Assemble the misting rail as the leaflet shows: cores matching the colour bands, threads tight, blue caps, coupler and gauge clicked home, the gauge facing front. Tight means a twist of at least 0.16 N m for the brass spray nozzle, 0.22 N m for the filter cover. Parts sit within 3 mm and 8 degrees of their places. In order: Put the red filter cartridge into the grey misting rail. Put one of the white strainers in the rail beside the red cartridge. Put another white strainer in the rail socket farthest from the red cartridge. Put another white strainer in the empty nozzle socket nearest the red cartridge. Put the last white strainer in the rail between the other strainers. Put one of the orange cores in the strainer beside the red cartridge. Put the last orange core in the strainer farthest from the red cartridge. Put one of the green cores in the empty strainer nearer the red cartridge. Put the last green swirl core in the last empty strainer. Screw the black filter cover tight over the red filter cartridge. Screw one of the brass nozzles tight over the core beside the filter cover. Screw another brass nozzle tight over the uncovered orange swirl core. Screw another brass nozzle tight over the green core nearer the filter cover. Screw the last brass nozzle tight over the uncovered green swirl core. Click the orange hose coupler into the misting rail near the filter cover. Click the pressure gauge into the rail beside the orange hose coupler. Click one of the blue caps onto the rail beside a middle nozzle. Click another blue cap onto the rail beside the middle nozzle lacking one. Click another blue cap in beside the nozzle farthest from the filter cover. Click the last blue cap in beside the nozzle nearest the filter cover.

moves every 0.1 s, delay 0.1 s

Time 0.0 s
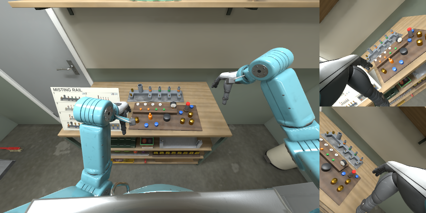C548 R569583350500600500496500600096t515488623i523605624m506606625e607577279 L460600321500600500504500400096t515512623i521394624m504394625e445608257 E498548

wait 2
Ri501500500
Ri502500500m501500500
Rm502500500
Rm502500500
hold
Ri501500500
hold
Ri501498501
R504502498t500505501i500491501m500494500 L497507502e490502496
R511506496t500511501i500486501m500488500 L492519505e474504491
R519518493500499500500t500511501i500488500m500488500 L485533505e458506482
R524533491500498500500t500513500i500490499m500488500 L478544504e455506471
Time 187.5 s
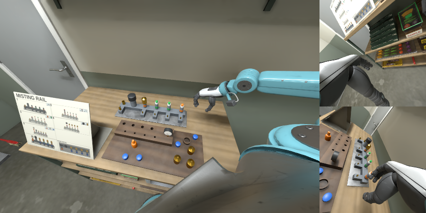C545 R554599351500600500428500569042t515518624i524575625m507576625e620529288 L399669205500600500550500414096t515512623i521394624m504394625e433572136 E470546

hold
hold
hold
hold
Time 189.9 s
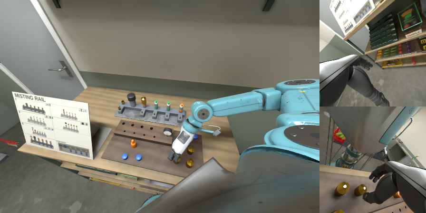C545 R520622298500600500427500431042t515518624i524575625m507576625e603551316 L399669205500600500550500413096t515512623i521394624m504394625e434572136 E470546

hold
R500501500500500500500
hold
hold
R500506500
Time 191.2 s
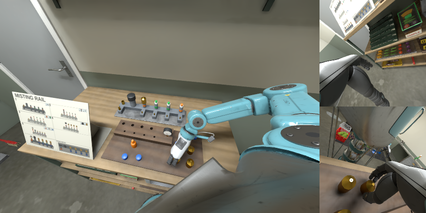C545 R520633298500600500428500431042t515518624i524575625m507576625e600557317 L399669205500600500550500413096t515512623i521394624m504394625e434572136 E470546

hold
Rt500503500i499498500m500498500
Rt500505500i499495500m500495500
hold
R499500500t500504500i500496500m500495500
Rt500504500i500496500m500495500
Rt500504500i500496500
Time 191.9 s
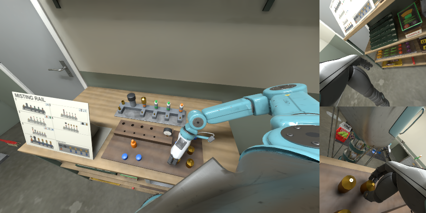C545 R519633298500600500428500431033t515523624i523570625m507571625e600557318 L399669205500600500550500413096t515512623i521394624m504394625e434572136 E470546

Rt500499500i500496500m500496500
Rt500503500i500499500m500499500
R500498501t501509498i500497499m500497499
R501489504500499500500t501517496i499495498m499495498
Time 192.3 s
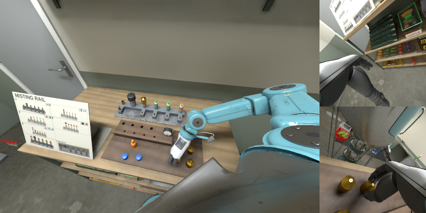C545 R519633298500600500428500431030t515523625i524568626m507568625e599557318 L399669205500600500550500413096t515512623i521394624m504394625e434572136 E470546

R502479509500498500500t501517495i499493498m499494497
R505471521500495500500t501516496i499491498m499492497
R507467534500493500500
R508468543500491500500
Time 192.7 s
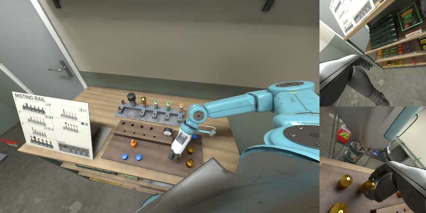C545 R520626303500600500430500428027t515526624i524568625m506568625e601553317 L399669205500600500550500413096t515512623i521394624m504394625e434572136 E470546

R508471545500490500500m500492498
R508474547500489500500
R509476548500488500500
R509479549500488499500
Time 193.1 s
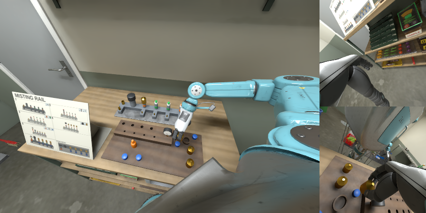C545 R524613321500600500441500419026t515526624i524568625m506567625e600549319 L399669205500600500550500413096t515512623i521394624m504394625e434572136 E470546

R509481549500488499500
R509482550500488499500e476497517
R510484551501488499500
R510486552501489499500
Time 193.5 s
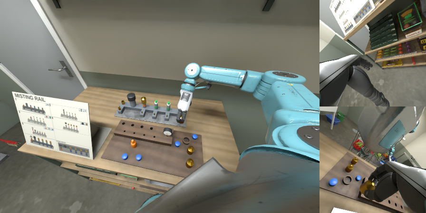C545 R528605342499600499457499410026t515526624i524568625m506567625e591549326 L399669205500600500550500413096t515512623i521394624m504394625e434572136 E470546

R510489553501490499500
R510495552501491499500
R509501548501492499500
R507508535501494499500
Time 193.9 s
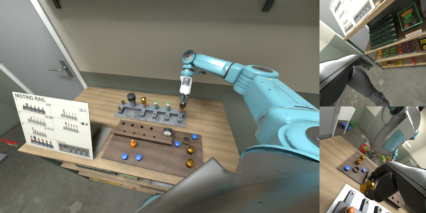C545 R532600364499600499471499404026t515526624i524568625m506567625e577549333 L399669205500600500550500413096t515512623i521394624m504394625e434572136 E470546

R504513521
R502513510502498498500
R501509504
R501505501
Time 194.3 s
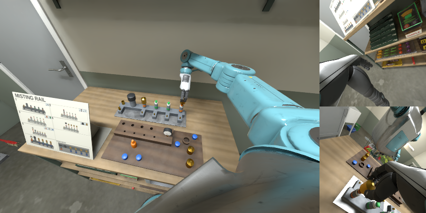C545 R534604374499600499476499403026t515526624i524568625m506567625e564549337 L399669205500600500550500413096t515512623i521394624m504394625e434572136 E470546

hold
hold
hold
R500503500
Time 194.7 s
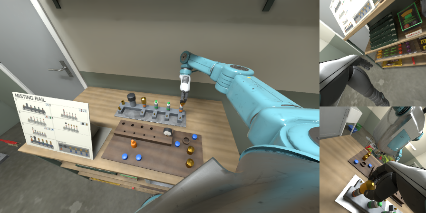C545 R534605375500600500477500403026t515526624i524568625m506567625e563550337 L399669205500600500550500413096t515512623i521394624m504394625e434572136 E470546

R499506500499500500500
R499509501
R500510501
R500510500
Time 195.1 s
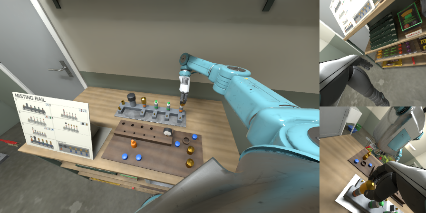C545 R534608375500600499477499403026t515526624i524568625m506567625e562551337 L399669205500600500550500413096t515512623i521394624m504394625e434572136 E470546

R500509500
R500509500
R500510500
R500508500
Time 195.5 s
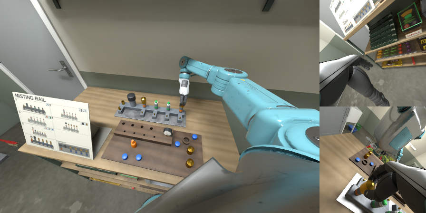C545 R534612375500600499477499403026t515526624i524568625m506567625e560553337 L399669205500600500550500413096t515512623i521394624m504394625e434572136 E470546

R500504500
R500502500
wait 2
R501502500t501521494i498488497m500489496
R501502500500503500500t502522493m500489495
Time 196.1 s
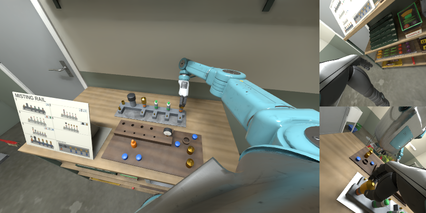C545 R534614375500600499477499403026t515526624i524568625m506567625e560554336 L399669205500600500550500413096t515512623i521394624m504394625e434572136 E470546

R501502500500514501500i498487496
R501502500500527501500m500489495e529501495
R501502501500542500500
R501502501500553500500
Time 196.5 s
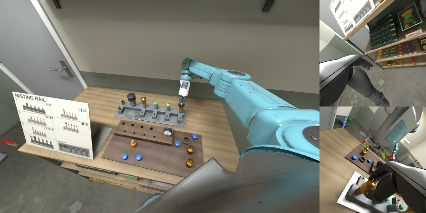C545 R534614375499600500459499409026t514526624i524567625m506567625e565554336 L399669205500600500550500413096t515512623i521394624m504394625e434572136 E470546

R502502500500558501500e563497475
R502502500500559501500
R502502500500559501500
R501501500500558501500
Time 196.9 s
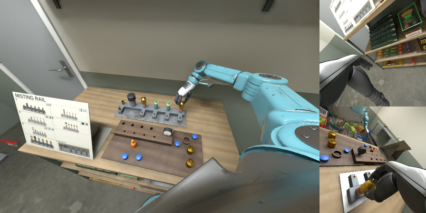C545 R534614375500600501410500456026t514527624i524567625m507567625e589553326 L399669205500600500550500413096t515512623i521394624m504394625e434572136 E470546

R501501500500550501500
R501501500500541501500
R501501500500537501500
R501501500500535501500
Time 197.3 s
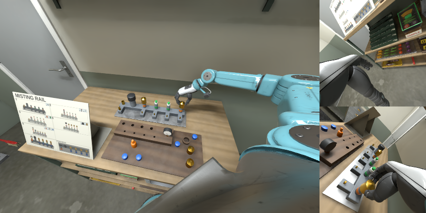C545 R534614375500600501405500530026t515526624i524567625m507567625e603548317 L399669205500600500550500413096t515512623i521394624m504394625e434572136 E470546

R501501499500535501500
R501501499500535500500
R500501499500537500500
R500501500500543500500
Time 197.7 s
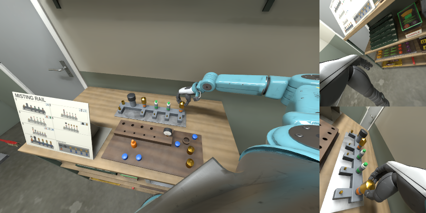C545 R534614374500600501436500577026t515526624i524567625m507567625e606546314 L399669205500600500550500413096t515512623i521394624m504394625e434572136 E470546

R500501500501548500500
R500501500501553499500
R500501500500557500500e466518525
R500501501500559500500
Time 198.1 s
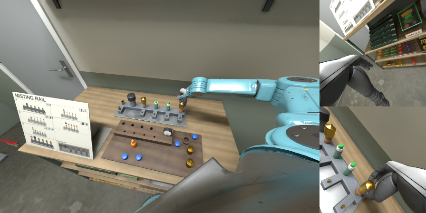C545 R534614375500600501498499600026t514526624i524567625m507567625e600551319 L399669205500600500550500413096t515512623i521394624m504394625e434572136 E470546

R500500501500559499500t504523493i498488497
R500500500500559499500
R500500500499558499500e452513518
R499501500499558499500e454492520
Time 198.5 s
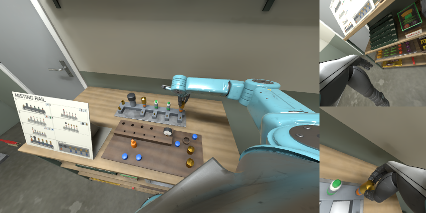C545 R534614374500600501574499568026t514525624i523566625m507566624e582559328 L399669205500600500550500413096t515512623i521394624m504394625e434572136 E470546

R499501500499558499500e457476520
R500500501499559499500e460475516
R500499501499555499500e466483510
R500499501500535500500
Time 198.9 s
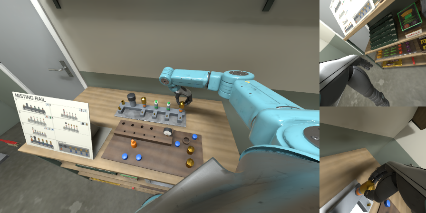C545 R534614374501600500600499501026t514526624i523567625m507566624e565553336 L399669205500600500550500413096t515512623i521394624m504394625e434572136 E470546

R500499501500514500500
hold
hold
R500500500t504518496i499491498m500492498e499495501
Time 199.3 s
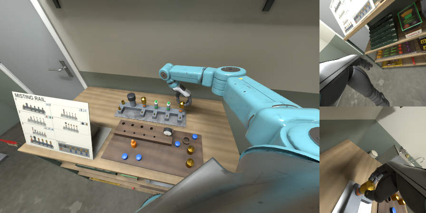C545 R534614375501600500591499460026t514526624i523567625m506566625e559551337 L399669205500600500550500413096t515512623i521394624m504394625e434572136 E470546

R500500500499499501500t501506499i500497499m500497499e500493501
R500500501499496501500t500499500i500501500m500501500e501494501
R500500501500490500500t500499500i500501500
R500500501500473500500t500498500i500502500m500502500e511485500
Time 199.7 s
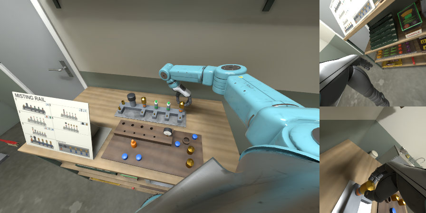C545 R534614375501600500592499462028t514524624i523567625m506567625e560550337 L399669205500600500550500413096t515512623i521394624m504394625e434572136 E470546

R499500500499455500500t500498500i500502500m500502500
R499500499499446500500t500496500i500504500m500504500
R499500499499444500500t501497500i500504500m500505500e533489493
R500500499500444500500m500504500
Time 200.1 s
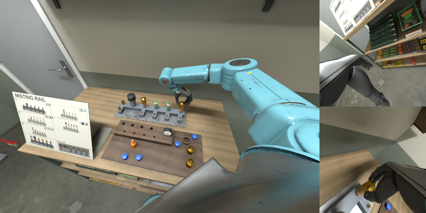C545 R534614375502600500599498517033t514522624i523570625m506570625e567545336 L399669205500600500550500413096t515512623i521394624m504394625e434572136 E470546

R500500499500444500500i500502500m500502500
R500500499499444500500
R500500499499444500500
R500500499500444501500
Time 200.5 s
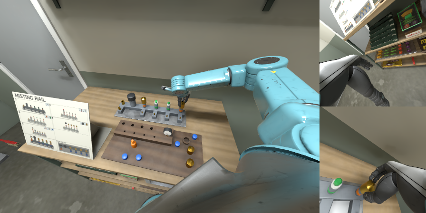C545 R534614375502600501563498578039t515520624i523573625m506574625e584541331 L399669205500600500550500413096t515512623i521394624m504394625e434572136 E470546

R501500499500444501500
R501500500500447501500
R501500500499451501500
R501500501500458501500
